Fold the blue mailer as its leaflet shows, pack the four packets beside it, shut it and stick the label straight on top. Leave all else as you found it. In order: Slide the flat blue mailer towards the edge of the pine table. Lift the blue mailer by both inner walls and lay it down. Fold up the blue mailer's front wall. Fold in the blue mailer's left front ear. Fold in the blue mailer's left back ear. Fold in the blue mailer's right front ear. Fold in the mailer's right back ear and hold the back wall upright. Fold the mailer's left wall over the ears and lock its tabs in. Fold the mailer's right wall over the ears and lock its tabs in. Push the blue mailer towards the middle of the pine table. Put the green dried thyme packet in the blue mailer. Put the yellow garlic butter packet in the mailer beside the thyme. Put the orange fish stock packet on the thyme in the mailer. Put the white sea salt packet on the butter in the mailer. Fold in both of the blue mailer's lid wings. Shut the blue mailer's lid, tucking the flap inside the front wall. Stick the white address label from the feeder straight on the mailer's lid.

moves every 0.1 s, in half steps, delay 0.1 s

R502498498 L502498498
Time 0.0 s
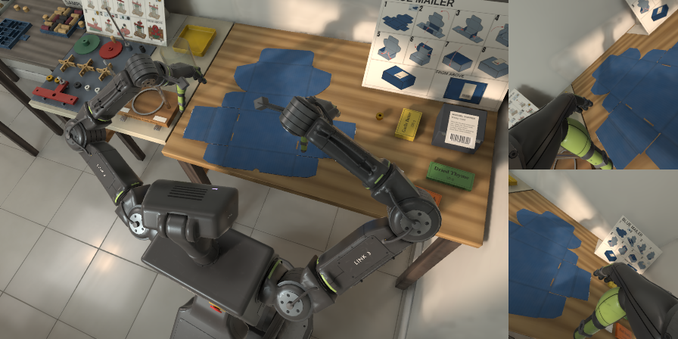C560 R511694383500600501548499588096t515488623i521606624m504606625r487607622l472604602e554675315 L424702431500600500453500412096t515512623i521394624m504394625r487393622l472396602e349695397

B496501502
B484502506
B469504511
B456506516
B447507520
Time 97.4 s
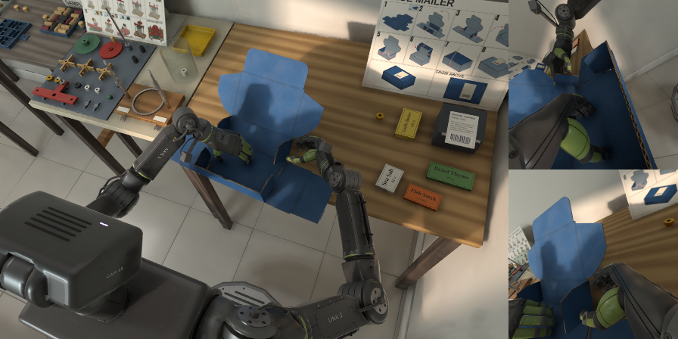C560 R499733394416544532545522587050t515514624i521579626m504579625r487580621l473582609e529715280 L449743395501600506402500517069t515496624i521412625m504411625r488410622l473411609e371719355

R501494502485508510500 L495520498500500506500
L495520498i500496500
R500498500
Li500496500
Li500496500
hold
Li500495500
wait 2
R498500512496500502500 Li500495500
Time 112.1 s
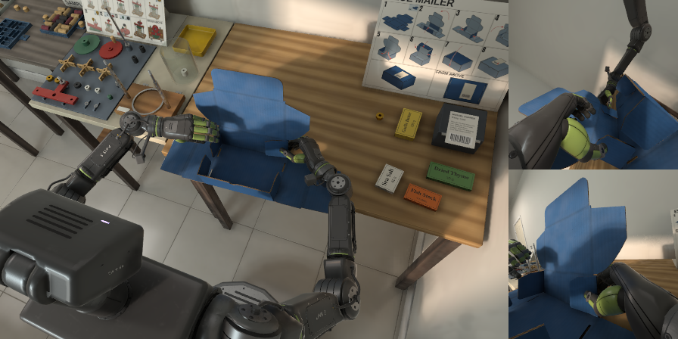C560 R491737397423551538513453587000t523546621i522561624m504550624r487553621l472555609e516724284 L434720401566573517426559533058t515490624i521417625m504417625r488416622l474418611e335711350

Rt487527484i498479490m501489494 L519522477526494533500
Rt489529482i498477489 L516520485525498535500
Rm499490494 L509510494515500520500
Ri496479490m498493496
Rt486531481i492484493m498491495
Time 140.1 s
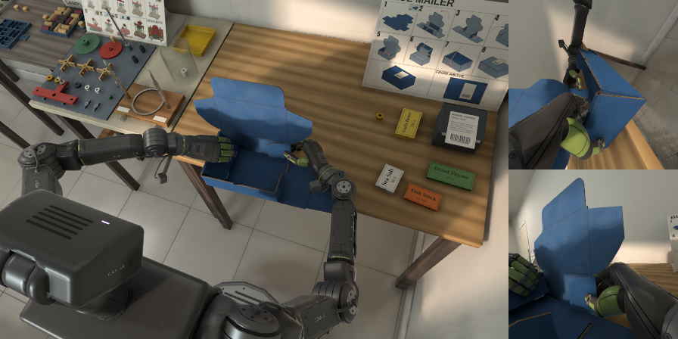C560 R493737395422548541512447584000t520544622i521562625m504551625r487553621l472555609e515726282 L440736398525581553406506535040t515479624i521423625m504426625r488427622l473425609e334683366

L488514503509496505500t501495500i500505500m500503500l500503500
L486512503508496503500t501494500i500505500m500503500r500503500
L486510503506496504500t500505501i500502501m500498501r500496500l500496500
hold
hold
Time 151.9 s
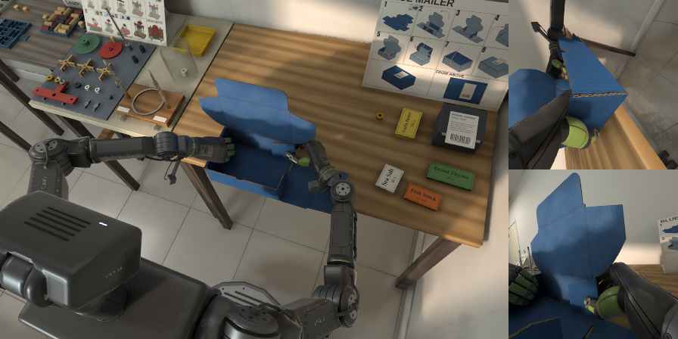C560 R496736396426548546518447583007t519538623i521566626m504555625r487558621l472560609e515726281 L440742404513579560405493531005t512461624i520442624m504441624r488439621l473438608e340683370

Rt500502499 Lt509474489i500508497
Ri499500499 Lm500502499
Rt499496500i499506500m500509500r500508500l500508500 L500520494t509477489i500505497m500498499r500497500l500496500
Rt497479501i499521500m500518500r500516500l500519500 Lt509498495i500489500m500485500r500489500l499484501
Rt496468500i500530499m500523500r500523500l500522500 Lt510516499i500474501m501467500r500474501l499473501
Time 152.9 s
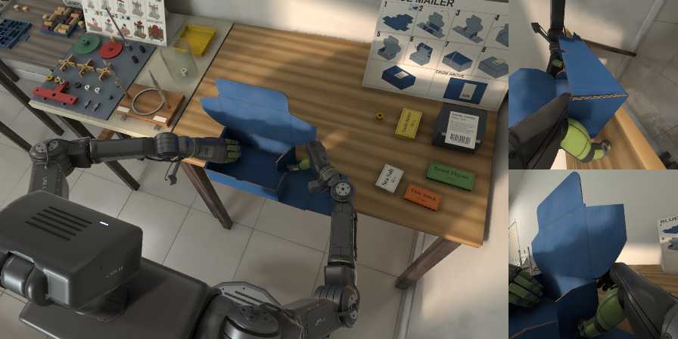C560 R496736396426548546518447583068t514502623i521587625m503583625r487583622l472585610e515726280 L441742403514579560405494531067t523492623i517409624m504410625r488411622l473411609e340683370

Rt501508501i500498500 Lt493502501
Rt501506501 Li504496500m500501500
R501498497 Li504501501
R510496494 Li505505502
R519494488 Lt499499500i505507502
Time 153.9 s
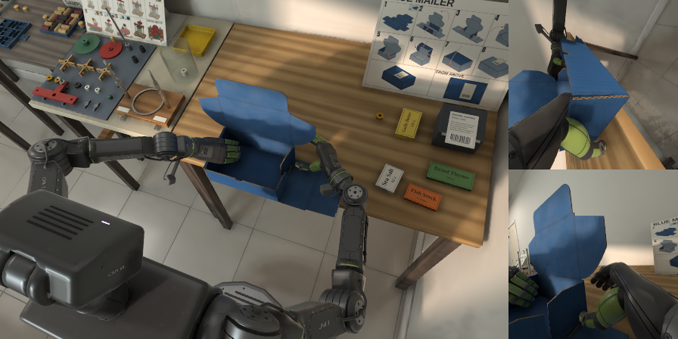C560 R503735392426548546518447583057t515511625i521584625m503583625r487584622l472586610e518725278 L441742403518579558406496533062t515486624i519404625m504413625r488413622l473411609e339683369

R548490463501500497500 L495478498t499514500i501500499m500496500r500497500l500497499e494480502
R533500437507502491500 L493466483e488484498
R512508409512500482500 L491454471i500497500e480486493
R499502390514500477500 L487446469e477482492
R494490390517500474500 L487442469e480478493
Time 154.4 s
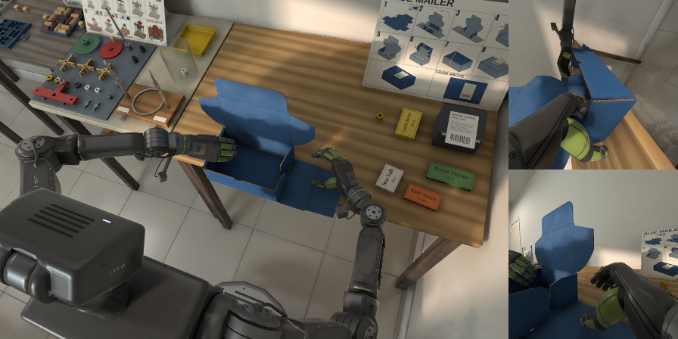C560 R513735375431552550513441580058t515510625i521584625m503583625r487584622l472586610e522725264 L439733399523579557407500538069t515495624i521411625m504411625r488410622l473408608e335678368

R492490391518500471500 L487432469e483472494
R493496393521500466500 L492428471496496502500e484466498
R493510393523500460500 L517446484478486505500
R495526396525500460500 L545472499461476510500
R497542402526500459500e426510424 L561490506453472513500
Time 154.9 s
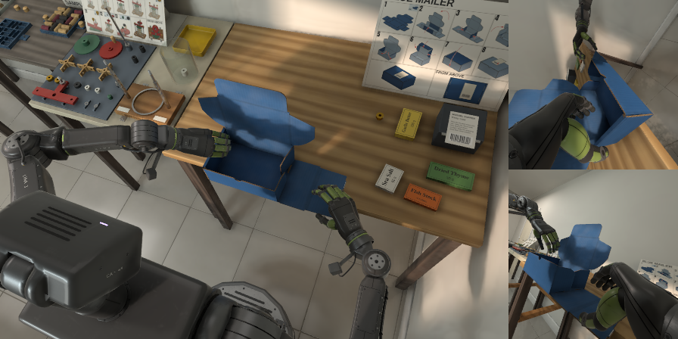C560 R512735349448561560494427568058t515510625i521584625m503583625r487584622l472586610e516725234 L438719393519583553406501533069t515495624i521411625m504411625r488410622l473408608e333671368

R498554415529504460500e416516442 L561496507451472513500
R495570446527516476500 L558502509451472513500
R494584479526526496500 L552512507455472512500
R490588497524528505500 L536536505468480507500
R488582503523528508500 L518562501484490502500
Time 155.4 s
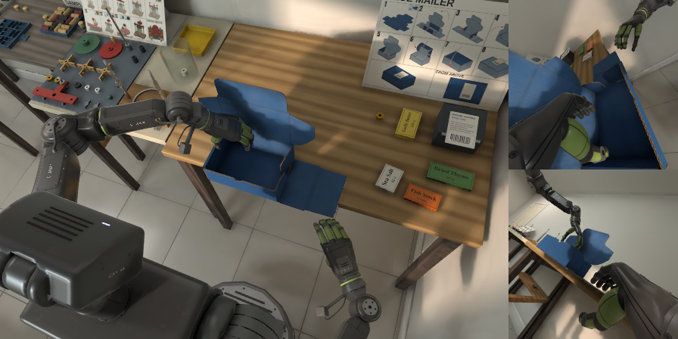C560 R513753332473552581483414549058t515510625i521584625m503583625r487584622l472586610e491732224 L455720393498599510400498506069t515495624i521411625m504410625r488410622l473408608e356670377

R490552502515518505500 L504578498494496500500
L499576498
L497566497
R501498497498500501500 L498554496e505520496
L499538498
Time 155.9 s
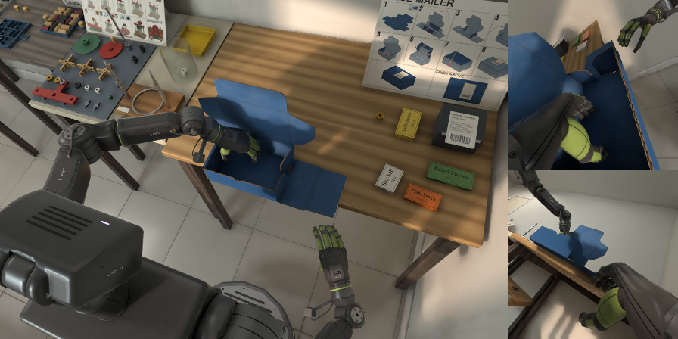C560 R512762333481543588490410542058t515510625i521584625m503583625r487584622l472586610e478737231 L456738393497600504400497503069t515495624i521411625m504410625r488410622l473408608e361679376

L499528498
L497518499
hold
Li500498500
L496516500500500506500i500497500
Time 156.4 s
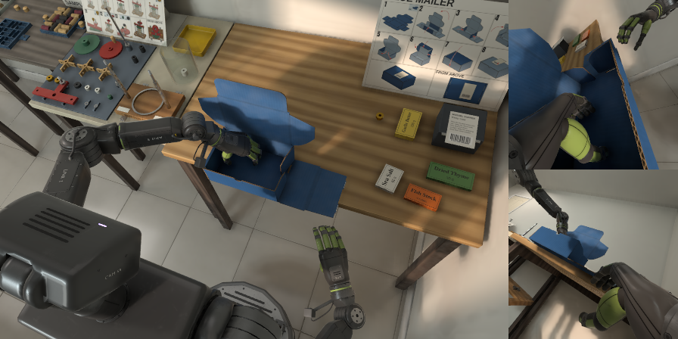C560 R512762333481544588491410543058t515510625i521584625m503583625r487584622l472586610e479737231 L457743393500600505400500503069t515495624i521412625m504411625r488410622l473408608e361681376

hold
hold
R501500502
R501502502 Li500496500
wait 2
Li500495500
hold
R501502519506510500500
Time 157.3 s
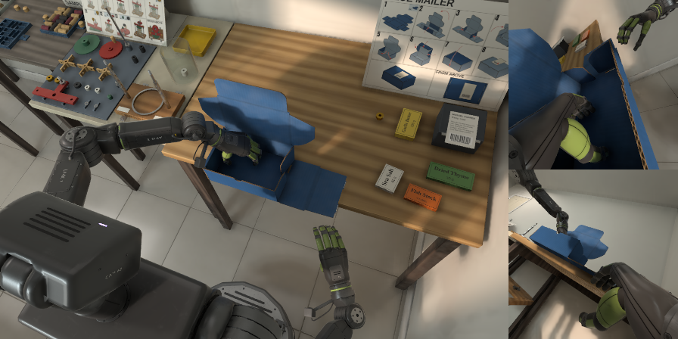C560 R512762333481544588491410543058t515510625i521584625m503583625r487584622l472586610e479737231 L457743393500600505400500503069t515496624i521412625m504410625r488410622l473408608e361682376

R504508548520526501500e460520555
R503508566527534502500e446524578 Li500494500
R501498566525534503500e450518579
R501478551518524501500e472506544 Lm500501500
R503456529506510500500e495500498
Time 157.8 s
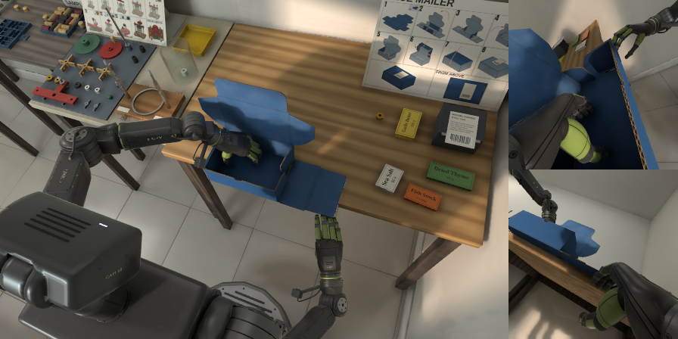C560 R513762345500528596500404528058t515510625i521584625m503583625r487584622l472586610e469741245 L456743393500600505400500503070t515496624i521412625m504410625r488410622l473408608e361682376

R503442512494496500500m501500500e512496467
R500432504485486500500
R496428506480476499500 Li500495500
R492426512475468497500
R488426518472464494500m500501501 L497516497
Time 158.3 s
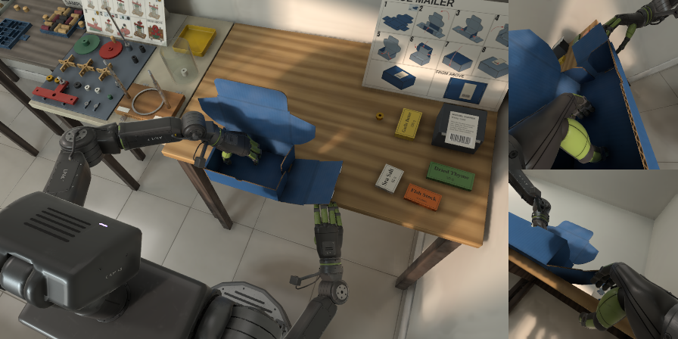C560 R513747349495534594498406534058t515510625i521584625m505583625r487584622l472586610e476739238 L456743394500600505400500503070t515496624i521409625m504410625r488410622l473408608e361682376

R486428523471458492500 Lm501501500
R482432531474454489500m499501500 Li501497500
R482438540477454486500
R478442548482456482500i501501500m500500499 Li501498500
R475448551487456479500i501502500
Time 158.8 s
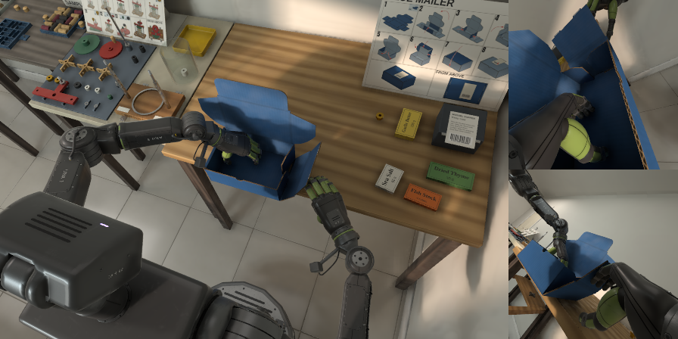C560 R507730356466558574472419551058t515510625i521582625m504584625r487584622l472586610e516726237 L457743394500600506400500503070t515496624i520409625m505411625r488410622l473408608e361682376

R474454552492462480500 Li501498501m499499500
R474460552499470481500
R470468553505474481500
R465478553507476480500i500502500 Li501498500
R467490550508478477500i500502500
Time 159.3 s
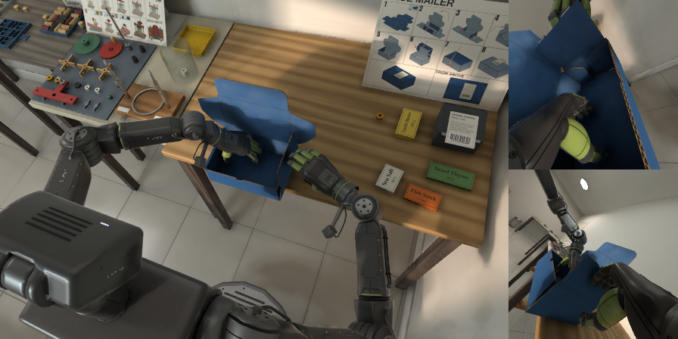C560 R501720368458569558444429543058t515510625i521583625m504584625r487584622l472586610e531717262 L457743394500600505400500503070t515496624i521410626m504411625r488410622l473408608e361682376

R467504546512480476500 Li501498499
R468518537511484474500
R472524531509486468500i499503501
R476526525504490462500
R476528516499492455500 Li501499500
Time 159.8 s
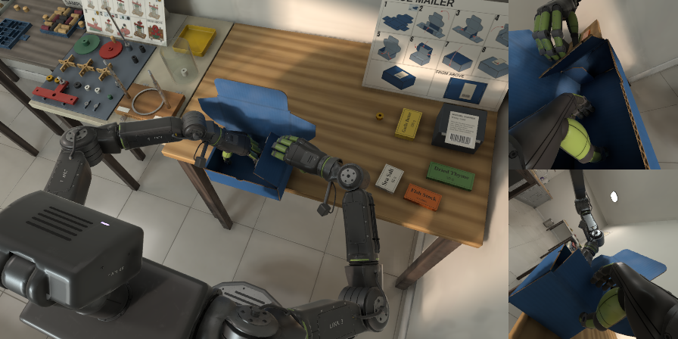C560 R492721381465575557420445523058t515510625i521584625m504584625r487584622l472586610e529715279 L457743394500600505400500503070t515496624i521410625m504410625r488410622l473408608e361682376

R484520509498494462500
R494508502499498481500 Lm500501500
R500502500500500494500i501499499
Ri501498499 Li501500501
Ri501497499
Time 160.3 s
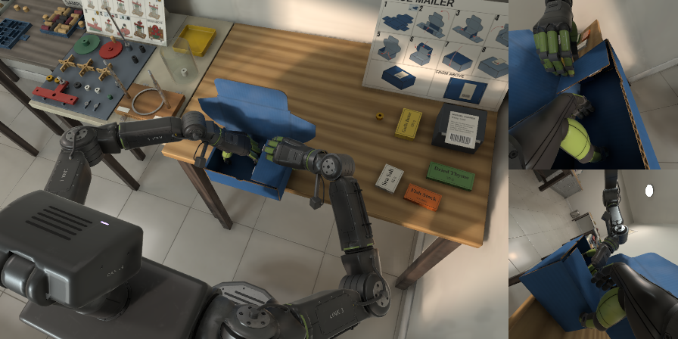C560 R490726384483582555408467520060t515510625i520586626m504584625r487584622l472586610e530712284 L457743394500600506400500503071t515496624i521410625m504410625r488410622l473408608e361682376

Li501500501
Ri501497500
Li501501500
R499504498500502496500t500504499i500494500m500495500r500495500l500491500
R496512500500506485500
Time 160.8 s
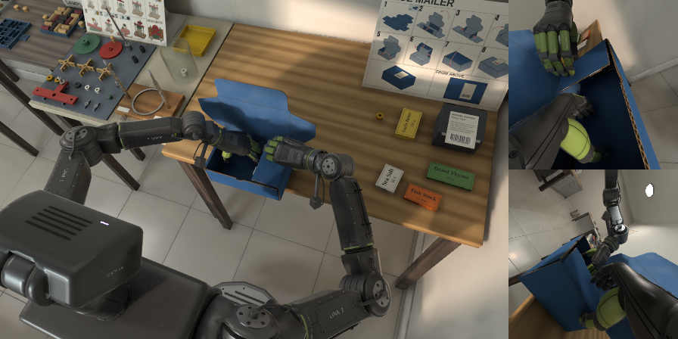C560 R490726384483582555408467520059t515510625i521584625m504584625r487584622l472586610e530712284 L457743394500600505400500503070t515496624i521410626m504411625r488410622l473408608e361682376

R494518500499510477500t500505500i500494500r500495500l500497499
R494520500498510475500t500498500i500495500m500495500r500495500l500498499 Lm500499500
R496522502501510476500i500495500
R501530497502510478500m500496500e505496496 Li500502501
R502536495501508482500t500509500i501496500m499500500r500498500
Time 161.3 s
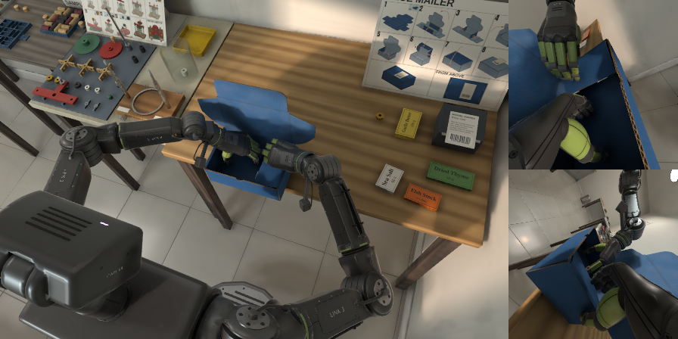C560 R489730384502583556405484528052t515512624i520581625m504576625r487576622l472578609e531711284 L457743394500600506400500503070t515496624i521409625m504411625r488410622l473408608e361682376

R502530495502508484500m500501500r500499500
R503526492503508486500t500510500i500498500m499500500r500498500l500498500
R510518492504506488500t500507499i500496500m500498500r500497500l500496500 Li501502500
R512514493503504490500i500495500m500497500r500496500
R513514495501504493500t500504499i500495500m500497500l500497500
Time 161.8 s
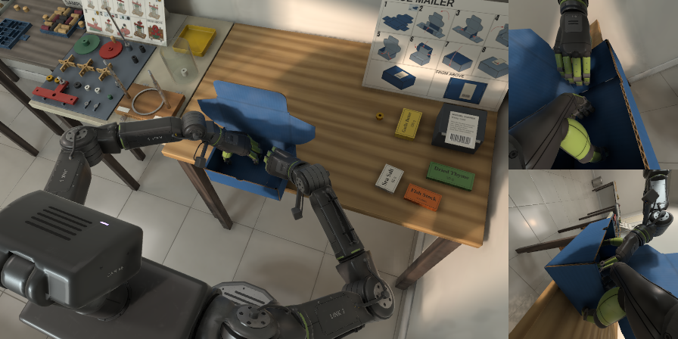C560 R491737383518580557406496535040t515522624i521578625m504575625r487573622l472575609e531712281 L457743394500600505400500503070t515496624i521410625m504410625r488410622l473408608e361682376

R511512495502504495500t500496501i500498500m500501500r500503500l500503500 Li501503501
R507504497i501498500m500501500
hold
R500498500499500498500
R500500500i500497500
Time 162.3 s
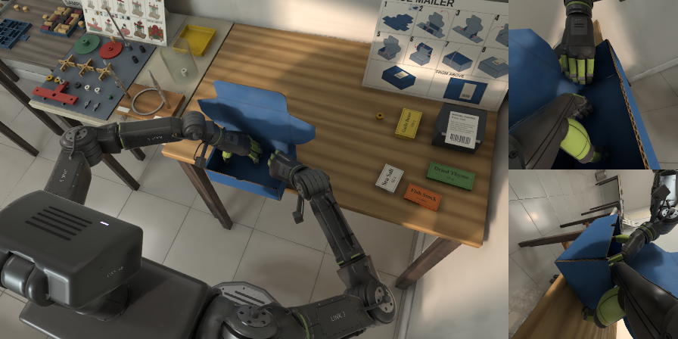C560 R493740382522579557407499537040t515520624i521576625m504574625r487575622l472576609e532712279 L457743394500600505400500503070t515496624i521410626m504410625r488410622l473408608e361682376

hold
Rt500506500i499500500m500496500r500495500l500494500
Ri500501500
Rm500496500r500495500l501494500 Li501503500
Rt500505500m500501500r500495500l501494500
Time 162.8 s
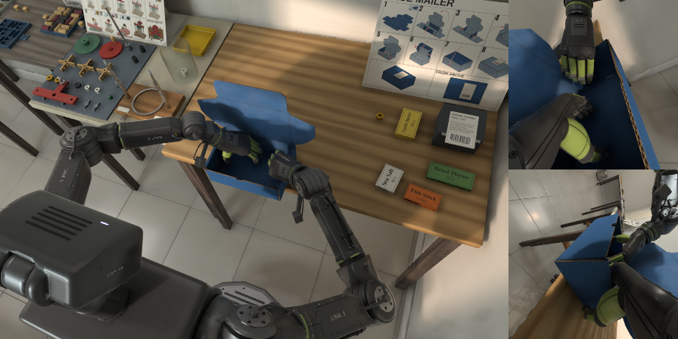C560 R493740382523579557407500537037t515522625i521576625m504573625r487573622l472574609e531712279 L457743394500600505400500503070t515496624i521410626m504410625r488410622l473408608e361682376

Rt500504500r500495500
Rt500504500r500495500l500495500
Rt500504500r500500499l500496500
Rt500504500r500500499l500496500
Rt500504500l500496500 Li500504501
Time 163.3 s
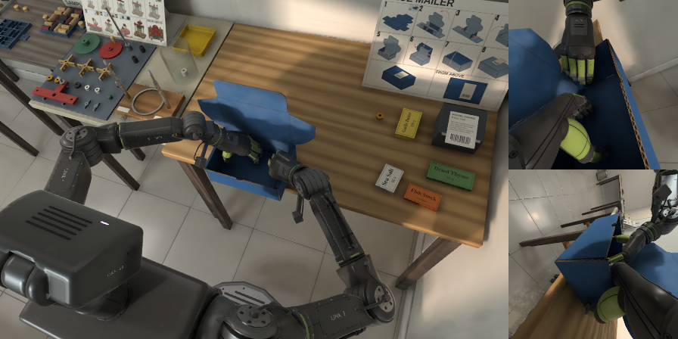C560 R493740382523579557407500537031t515529625i521576625m504573625r487567622l473565609e531712279 L457743394500600505400500503070t515496624i521410625m504410625r488410622l473408608e361682376

Rt500504500l500496500
Rt500504500r501500500l500496500
Rt500504500l500501500
Rt500505499i500497500m500498500r500501500l500511500
Rt502518492i499489498m500494498r500499500
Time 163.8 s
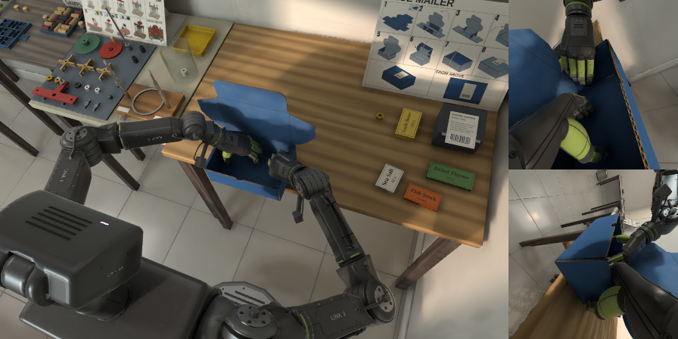C560 R493740382523579557407500537026t515534625i521577625m504574625r488569621l472562609e531712279 L457743394500600505400500503070t515496624i521411625m504410625r488410622l473408608e361682376

Rt503530485i499482496m501490497r500497499
Rt504533482i499480495m501489496
Rr500496499l500498500 Li501503500
Rt504531484r500496499
R496496500501498502500m500491498
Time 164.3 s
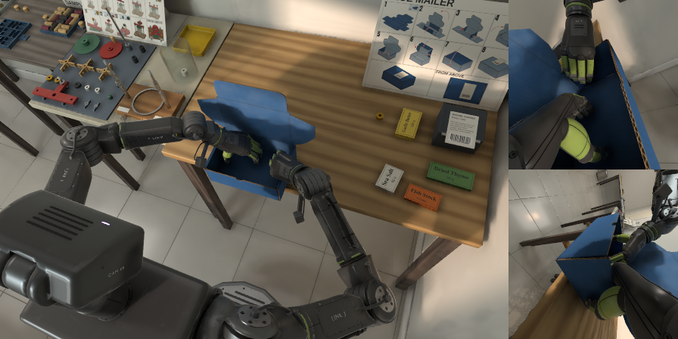C560 R494740382523579557407500537017t516539623i521572625m504570624r488567621l472570609e532712279 L457743394500600505400500503069t515496624i521412625m504410625r488410622l473408608e361682376

R495494498503494507500r500498500l500501500 Li501502501
R495492498505492511500t504530484r500497500l500499500
R496492500505492511500m500493498r500496499l500498500
R496490500505490513500t503530484i500487497
R496488500507488512500i500488497 Li501501500
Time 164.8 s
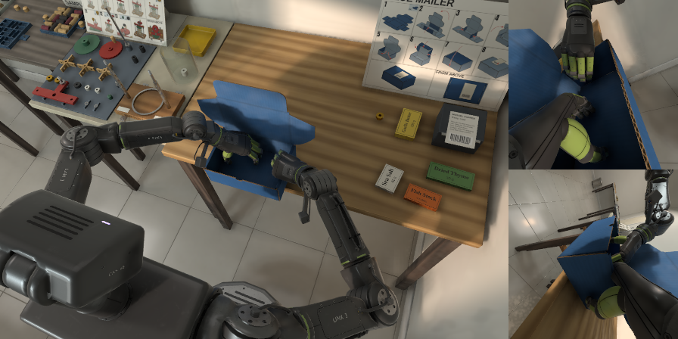C560 R494740382515579559406494532011t516540623i520567624m504566624r487565621l472568609e533712278 L457743394500600505400500503069t515496624i521412626m504410625r488410622l473408608e361682376

R497490499508488514500
R497488499508490514500l500501500 Li501500500
R497488499508492510500
R496488500507494506500m500495498
Rl500499500
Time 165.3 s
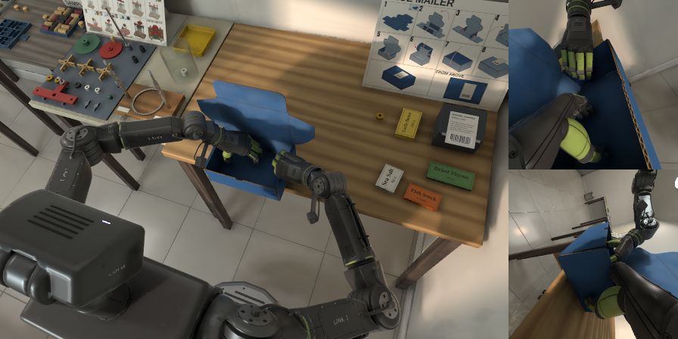C560 R494739382503578562404484525011t517540623i521566624m504566624r487565621l473568609e533712276 L457743394500600505400500503069t515496624i521412625m504410625r488410622l473408608e361682376

Li500499501
R493488499504502498500t501531483
R491488499501506491500
R489490500498510484500t500532483i500487496m500493498r501496499l500498500
R490490502497514482500 Li501497500
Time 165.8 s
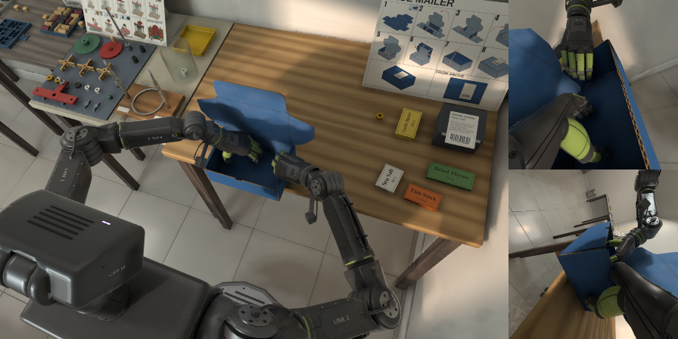C560 R494739382508579561405489528010t517541623i521567624m504566624r487565621l473567609e533711276 L457743394500600505400500503069t515496624i521413626m504410625r488410622l473408608e361681376

R491490504498514486500
hold
R493490503501502497500l500501500 Li500497500
Rt500531484l500499500 Li500496500
Rm501495499r500497499l500498500
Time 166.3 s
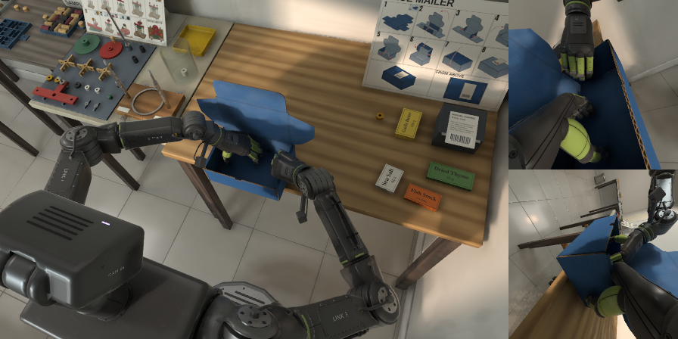C560 R494739382520579558406498535006t517543623i522563624m504563623r488563620l473566609e533711278 L457743394500600505400500503069t515496624i521413626m504410625r488410622l473408608e361682376

R492490501t500531483l500498500 Li501495500
R492490501
Rt500531483i499490497m500494498l500499500 Li501494500
hold
R494490500506494509500r500496499
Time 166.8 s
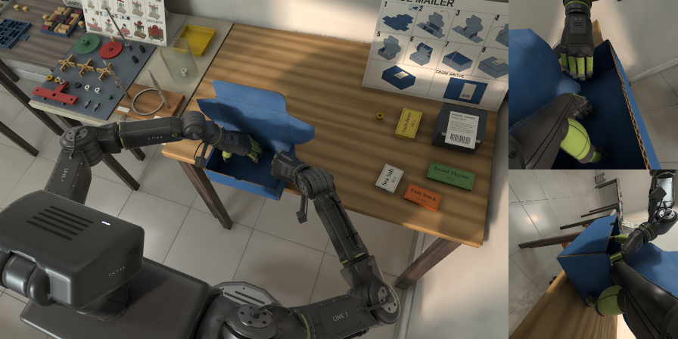C560 R495739382520579558406498535004t516544623i521563624m504563624r488563620l473564609e533711278 L457743394500600505400500503069t515496624i521413626m504410625r488410622l473408608e361681376

R496492500509486516500 Li501493499
R496492500509484522500
R496494502509484522500
R498494501511482521500 Li501493500
R497494499514482523500 Li501493500
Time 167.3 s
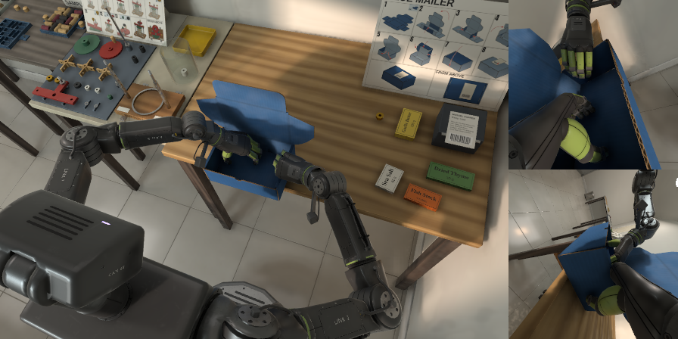C560 R494739382502578562404483524004t516543624i521562624m504562624r488563620l473565609e534711276 L457743394500600505400500503069t515496624i521412625m504410625r488410622l473408608e361682376

R497494499511486517500i500492497
Rt501534481i500494498m500496498l501497499 Li499493500
R494494496502498499500m500497499l501496499 Li498494500m500501500l498499500
R492494497498506490500
R490494497498510486500
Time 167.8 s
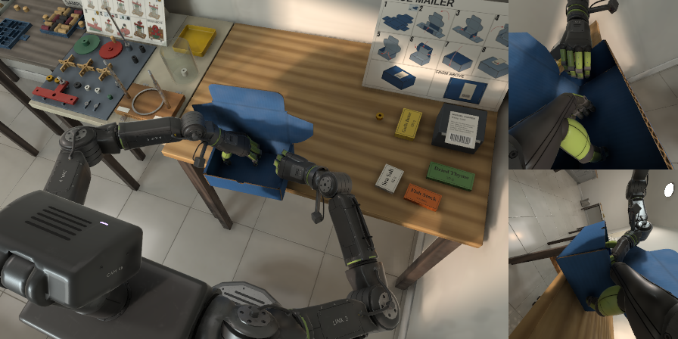C560 R495739382499577563404481521005t515542624i521561623m504562624r487564621l473566609e533711276 L456743393500600505400500503070t515496624i522411625m504411625r488410622l473409608e361682376

R487494499498514484500t502533482m500495498 Li498494500
R487494499494516481500 Li498493500
R487494499494518481500t503532482
R489494500497514486500 Li498493499
R491494499
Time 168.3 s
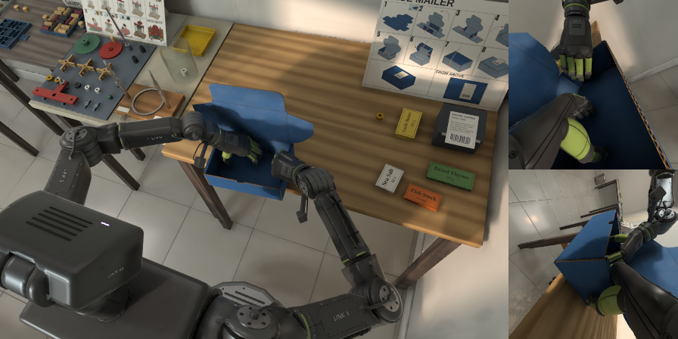C560 R495739382520579558406498535004t514543624i521561623m504563624r487564621l473564609e534709279 L457743393500600505400500504069t515496624i522412626m504411625r488410622l473409609e361682376

Li497492499l499499500
hold
hold
Rl500498500
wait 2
Rl501499500
Li500495499
Rt504533482 Li500496499
Ri500494499
Rl500499499 Li501498500m500499501l498499499
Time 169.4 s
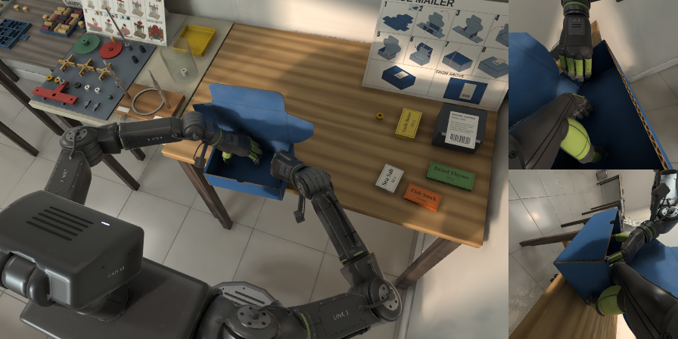C560 R494739382523579557407500537004t514543624i521561623m504563624r487563620l473564609e534709279 L457743393500600505400500504071t515496624i520408625m504411625r488410622l473409609e361682376

hold
Rt504533481l500498499 Li501499500
Ll497497499
Li501499501
Li501500501l497495498
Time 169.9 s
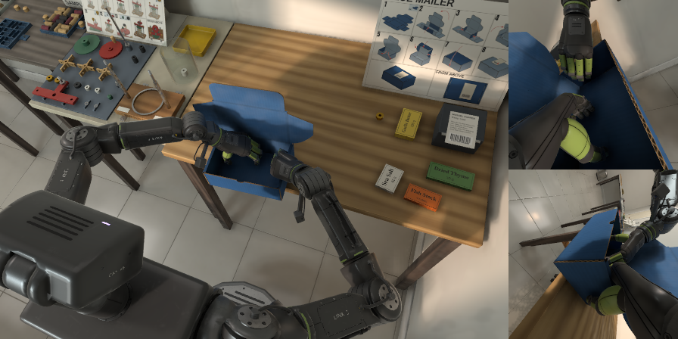C560 R494739382523579557407500537004t515543624i521562624m504563624r487564620l473564609e534709279 L457743393500600506400500503070t515496624i520409625m504412625r488410622l473411609e361682376

Lm499498501
Ll497495498
Li501501500l497495498
R494496500 Lm499497500l497494498
Li502501500
R493498499t505533481 Li502502501m499497501
Ll496495498
Li502503501
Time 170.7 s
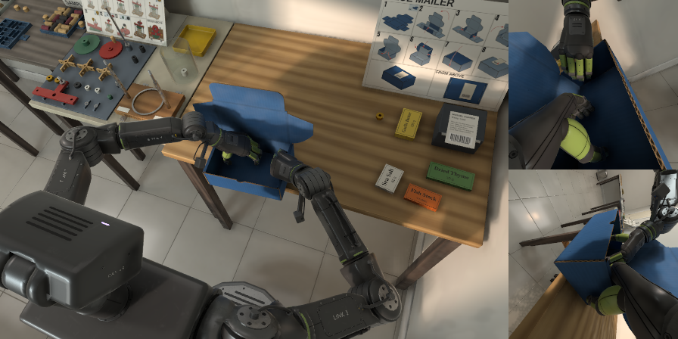C560 R494739382523579557407500537004t515543624i521562624m504563624r487563620l472564609e533710279 L457743393500600506400500503071t515496624i520408625m504411625r488410622l473408608e361682376

Li502504501
Li502504500
Lm500497500l495497498
Lm500496500
Rl501498500 Li503505501
R496498500
R501500497
R505502496 Ll494496498
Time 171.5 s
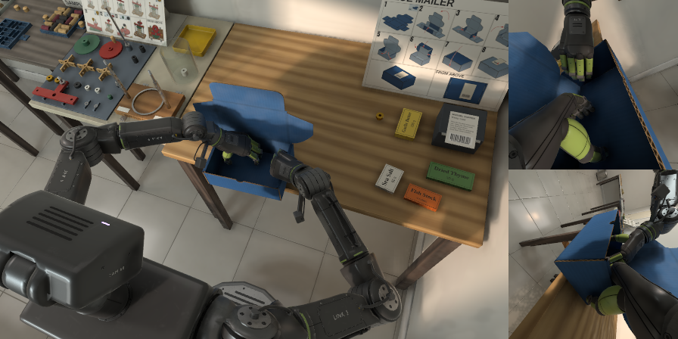C560 R494739382523579557407500537004t515543624i521562624m504563624r487563620l473564609e533710279 L457743394500600506400500503071t515496624i521410625m504409625r488410622l474408608e361682376

R505506496m501494498
R503510497t505531482 Li502505500m500500501l493496498
R503514497t505533481i499490497m500491497 Ll493497498
R503516497t505533482 Lm500502500l493497498
R503518497 Ll493497498
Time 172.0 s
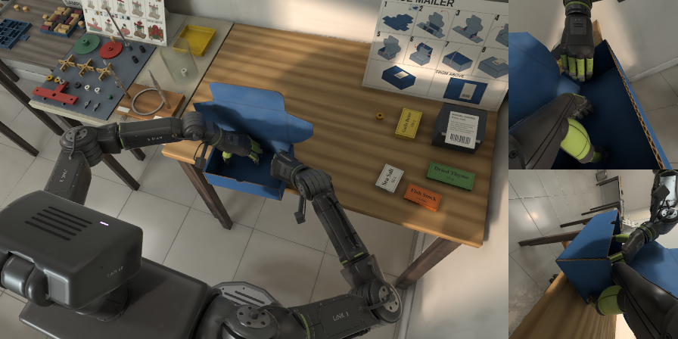C560 R494739382522578558407499536004t515544623i521563624m504564624r487564621l473564609e534710278 L457743394500600506400500503071t515496624i521410625m503408625r488410622l473408608e361682376

Li502505501
Lm501502501l494497498
Li501505501m501503501l494497498
Ll494497498
Ll494497498
Rt504522489i500494498m501494498r501496499l501498500 Li501504500m501503500l494497498
R502518499t501505498i500498500m500499500r500499500l500499500 Ll494496497
R500520500t500498500i500501500m500501500r500502500l500502500 Ll494496497
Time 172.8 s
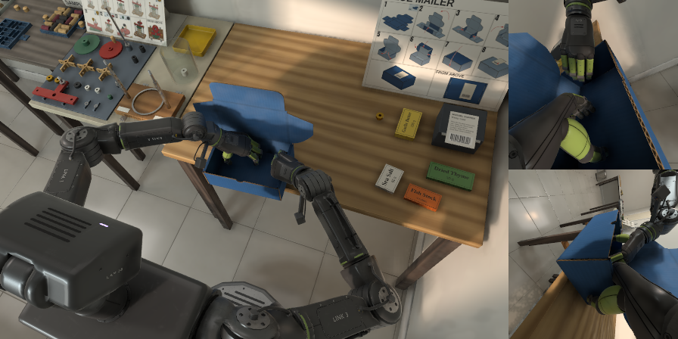C560 R494740382522578559407499536004t514544623i521563624m503564624r488565621l472565609e534710278 L457743393500600506400500503070t515496624i521411625m504410626r488410622l473409609e361682376

R499522498i500502500m500502500 Ll494496497
R497522499 Li501503501l494495497
R497524499l500499500 Ll495495497
R498526501m500499500r500497500l500497500 Lm500503500l495495497
R500526500i500496500m500496500r500494500 Ll496495497
